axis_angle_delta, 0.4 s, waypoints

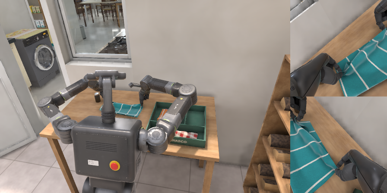R 598 -29 791, -24 6 -97, 92 34 -21, 0, tips 14 42 123, 17 53 125, 7 45 63, -10 43 56, -22 42 51. L 596 234 803, -17 -10 -98, -96 24 14, 0, tips 15 -42 123, 17 -53 124, 7 -45 63, -10 -43 56, -22 -42 51. Base. Camera -551 -347 1605, 82 21 -53, 20 -98 -6

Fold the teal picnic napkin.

right position: -0.4 0.0 -0.5; thumb: 0.2 1.0 -0.4; index: 0.2 -1.2 -0.5; middle: 0.0 0.0 0.0; ring: 0.0 0.0 0.0; little: 0.1 -0.1 0.1
left position: -1.0 0.2 -1.4; rotation: 0.10 -0.91 0.40 0.1; gripper: 0.0; thumb: 0.2 -0.9 -0.3; index: 0.1 0.9 -0.4; middle: 0.0 0.0 0.0; ring: 0.0 0.0 -0.1; little: 0.0 0.0 0.0
base: 0.0 0.0 0.0
